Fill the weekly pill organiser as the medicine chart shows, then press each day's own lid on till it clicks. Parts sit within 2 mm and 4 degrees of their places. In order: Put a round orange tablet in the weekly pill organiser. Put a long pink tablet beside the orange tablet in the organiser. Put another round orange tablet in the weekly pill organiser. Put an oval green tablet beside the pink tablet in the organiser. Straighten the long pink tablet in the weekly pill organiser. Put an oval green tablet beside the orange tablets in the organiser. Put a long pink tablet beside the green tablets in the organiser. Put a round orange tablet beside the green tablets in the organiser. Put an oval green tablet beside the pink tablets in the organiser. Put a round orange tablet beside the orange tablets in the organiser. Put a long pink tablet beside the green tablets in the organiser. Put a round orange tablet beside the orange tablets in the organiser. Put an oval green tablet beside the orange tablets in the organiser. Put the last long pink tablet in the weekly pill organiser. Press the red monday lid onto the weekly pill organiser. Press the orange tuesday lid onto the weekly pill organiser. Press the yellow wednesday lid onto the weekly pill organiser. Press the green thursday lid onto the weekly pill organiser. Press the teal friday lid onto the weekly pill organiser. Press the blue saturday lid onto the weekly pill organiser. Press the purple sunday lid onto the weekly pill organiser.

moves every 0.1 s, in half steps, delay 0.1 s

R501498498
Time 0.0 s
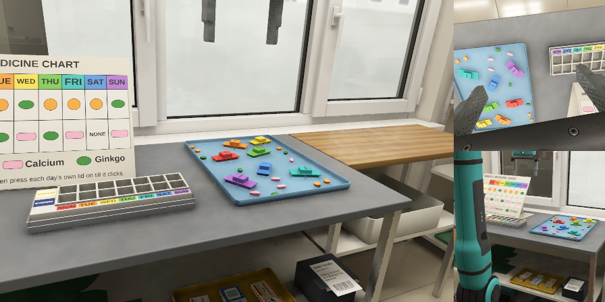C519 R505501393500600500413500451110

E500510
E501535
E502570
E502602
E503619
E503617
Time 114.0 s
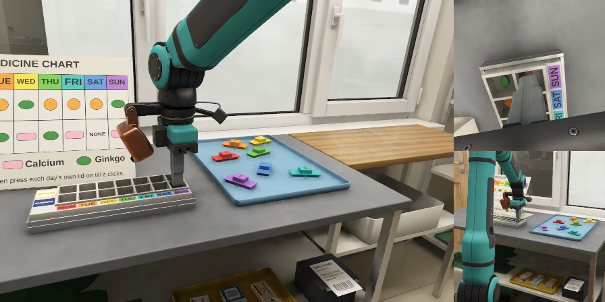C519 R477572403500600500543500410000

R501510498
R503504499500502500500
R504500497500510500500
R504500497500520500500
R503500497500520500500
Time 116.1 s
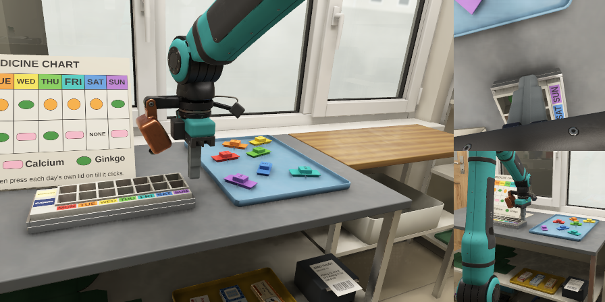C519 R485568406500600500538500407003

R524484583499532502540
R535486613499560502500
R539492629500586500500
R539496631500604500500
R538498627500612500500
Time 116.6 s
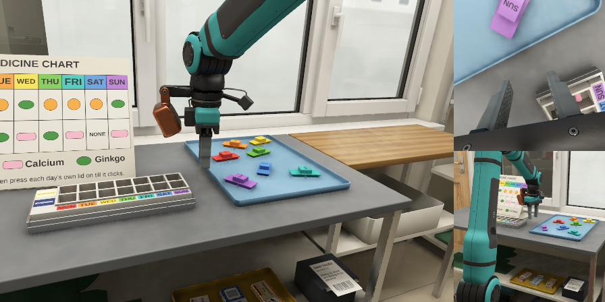C519 R491566426500600499500499400043

R537498624502616500500
R537498624502616500500
R537500625502614499500
R535504621502604499500
R534508613502588499500
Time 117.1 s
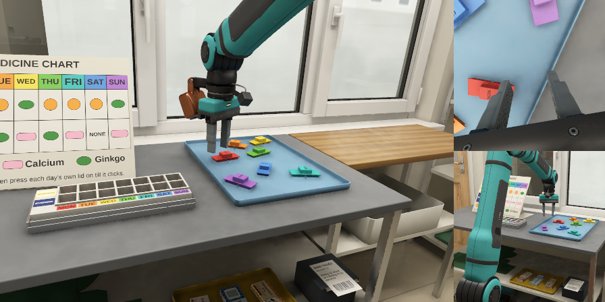C519 R497566450499600500431499428043

R527516590501560499500
R519522565500536500500
R511518537
R506512518
R501502505503502499500
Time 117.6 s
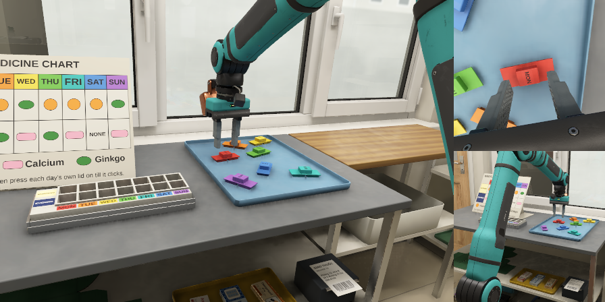C519 R501570463499600499414499449043

hold
hold
R500498500500500500500
R500500500
R501518498
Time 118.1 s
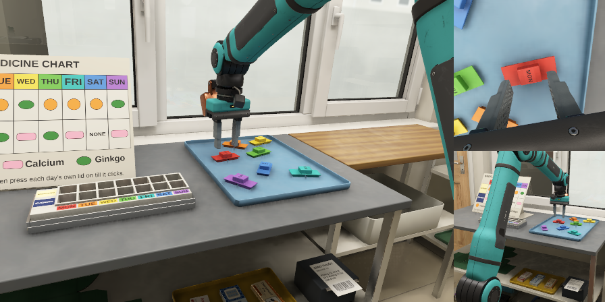C519 R501570463500600500414500450043

R499534497
R499540497
R499530497
R499516497
R501504498500500500476
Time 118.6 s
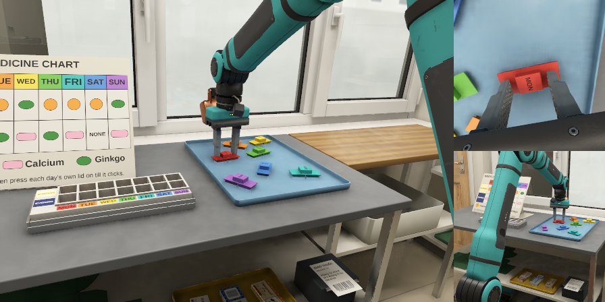C519 R501576463500600500414500450043

R501500498
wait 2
R499494497
R499474497
R493448492500504500500
R471426467500516500500
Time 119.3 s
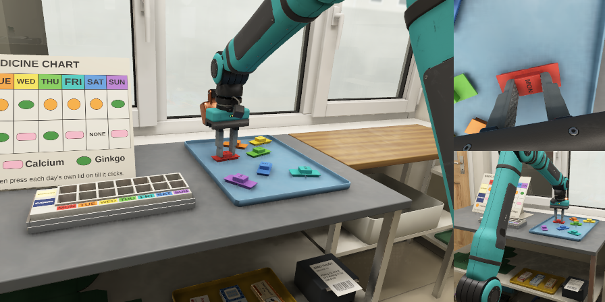C519 R501575463500600500414500450029

R440418435500534500500
R409436404500556500500
R390458385500574500500
R379480373500590500500
R376492370500600500500
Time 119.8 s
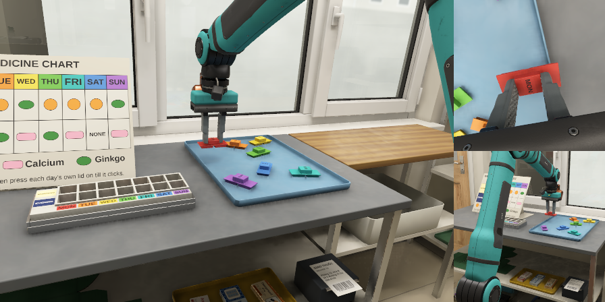C519 R488564449500600500403500478029

R374496368500608502500
R376496367500612502500
R376498368498612502500
R376498366498612501500
R375498368498606501500
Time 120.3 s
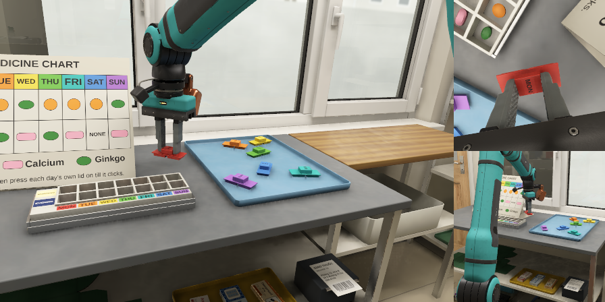C519 R463563424500600501412500548029

R374498367498600501500
R378498370498586501500
R383500376499570502500
R395504387499546502500
R411508405499526502500
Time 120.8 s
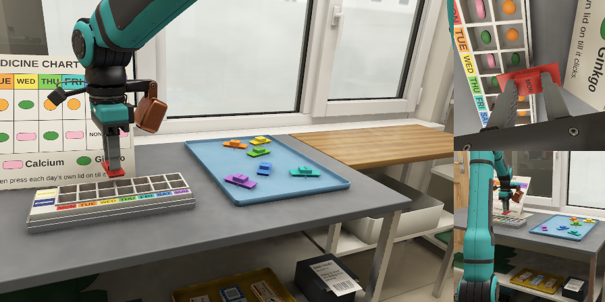C519 R440563399500600501455500589029

R434516429
R455520452
R476516475
hold
hold
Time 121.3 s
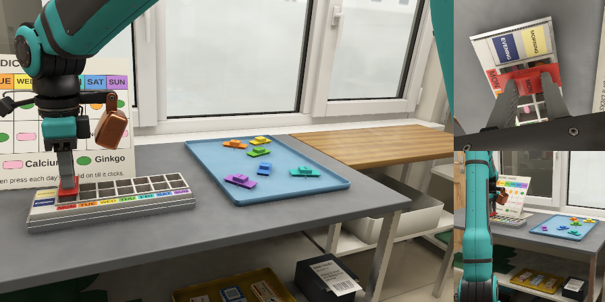C519 R428567387500600500462500592029

hold
hold
R503502499
R503504499
R503510499
R503512499
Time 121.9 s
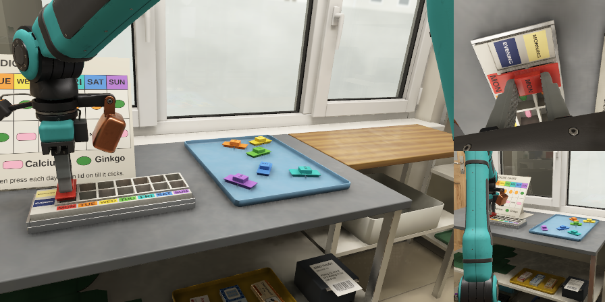C519 R428568387500600500462500592029

R503518499
R503520499
R503522499
R503514499
R503506499
R503500499
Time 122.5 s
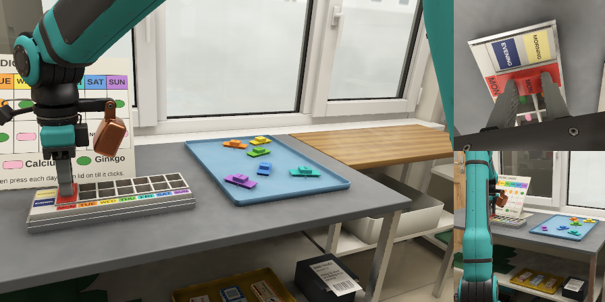C519 R428569387500600500462500592029

hold
hold
hold
R503500499500500500515
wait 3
R502492501
R508476508
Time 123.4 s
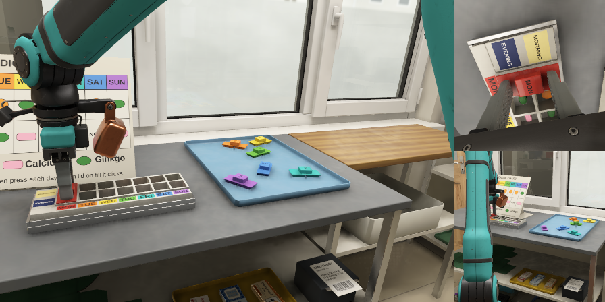C519 R428570387500600500462500592044

R519458521500496500500
R551454556500490500500
R581462592500484500500
R608478623500476500500
R620488637500470500500
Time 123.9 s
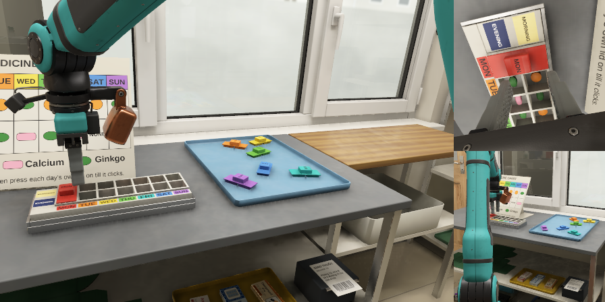C519 R436564396500600500457500590044

R625494640500466500500
R627496643500462500500
R625498645502458501500
R625498646503456499500
R623498648503454500500
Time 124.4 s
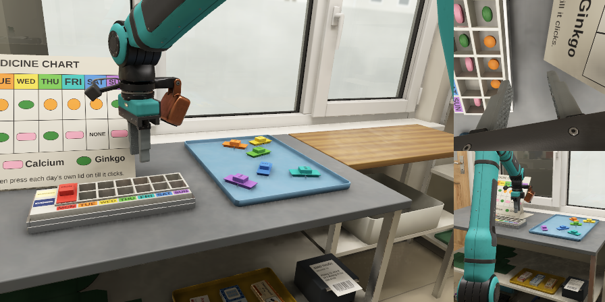C519 R457563420500600499439500579044

R622498649501454498500
R619498650501454499500
R618498652501456499500
R614498654502456499500
R613498655502458499500
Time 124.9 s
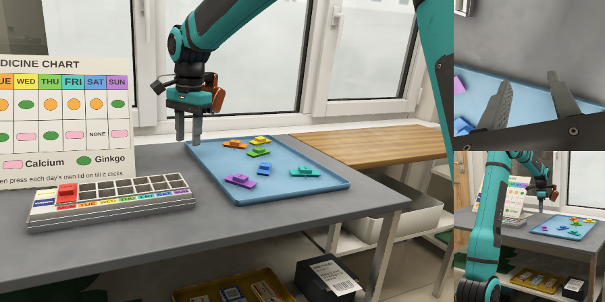C519 R482563452500600499416500555044

R610500656502460499500
R607502652502464499500
R597508640502470499500
R584518621502478499500
R561534586502484499500
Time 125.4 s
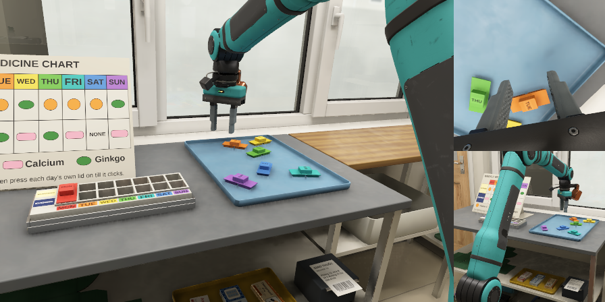C519 R502564481500600499405500533044

R539542555
R518534526
hold
R502506501
hold
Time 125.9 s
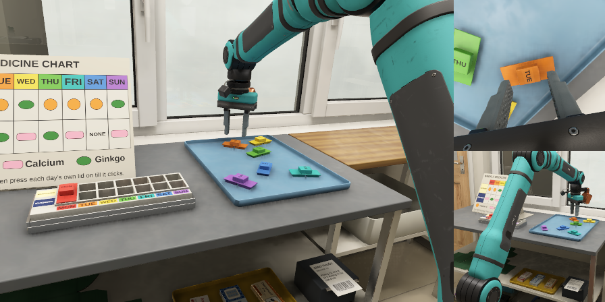C519 R508570491500600500404500527044

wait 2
R499496498
hold
R497496497
R497494497
hold
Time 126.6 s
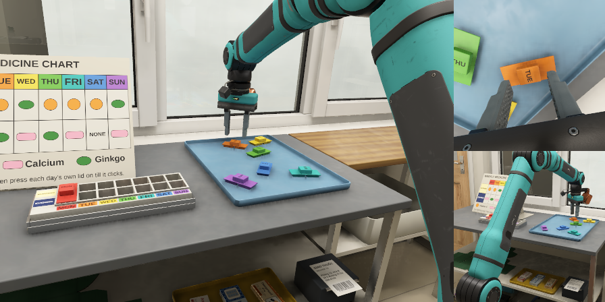C519 R508570491500600500404500528044

hold
hold
hold
R499518498
R501536498
R501542498
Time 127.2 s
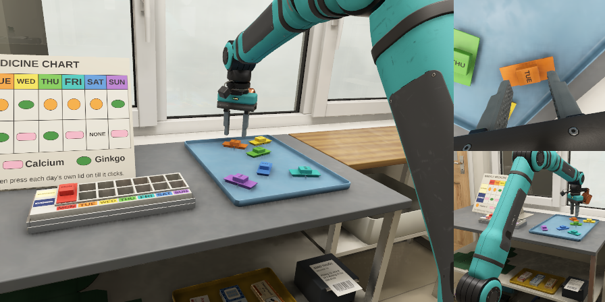C519 R508572490500600500404500528044

R501534498
hold
R499504498500500500476
R499498498
hold
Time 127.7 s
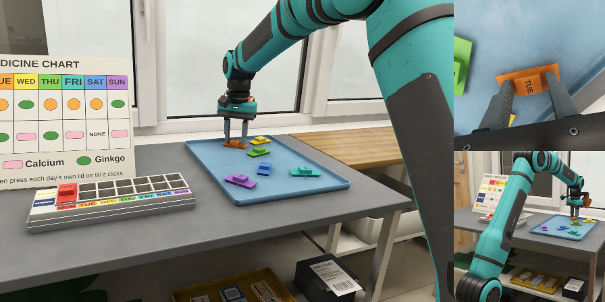C519 R508577490500600500404500528029

hold
R499494498
R499474498
R496448493
R482420472500506500500
R461406445500512500500
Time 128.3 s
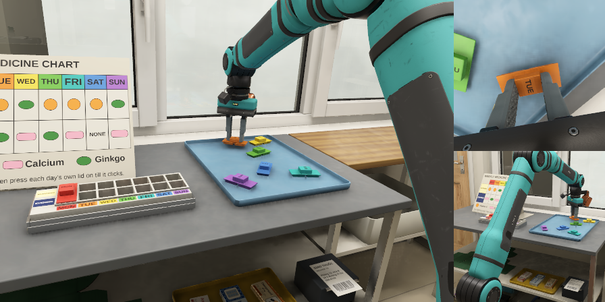C519 R508571490500600500404500528029

R436422410500522500500
R418446383500528500500
R403474366500534500500
R398488359500538500500
R397494355500542500500
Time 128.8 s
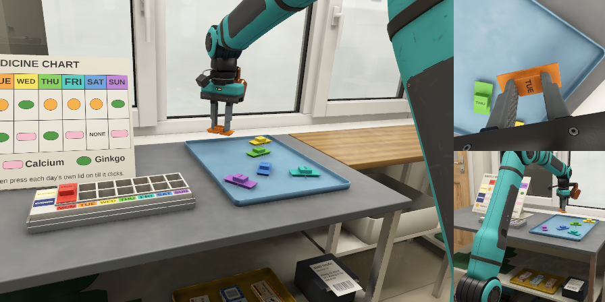C519 R493561469500600500411500545029

R397496355498544501500
R398496356498546501500
R399498356498546501500
R399496356498546501500
R397498356498546501500
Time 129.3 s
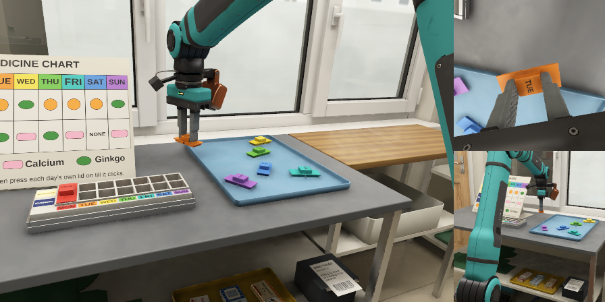C519 R473561442500600500428500570029

R397496357499546501500
R398498356499544501500
R398498355499540502500
R399498356499536502500
R399498359499530502500
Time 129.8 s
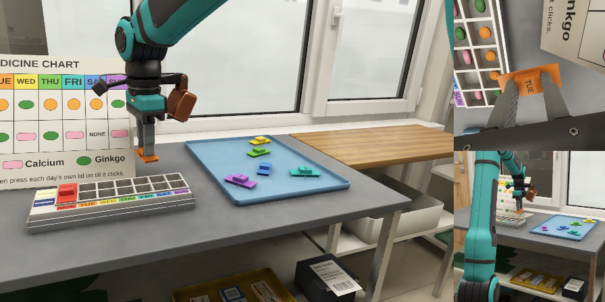C519 R453561414500600500451500587029

R405500367499526502500
R416508382
R431514402
R453524432
R473530461
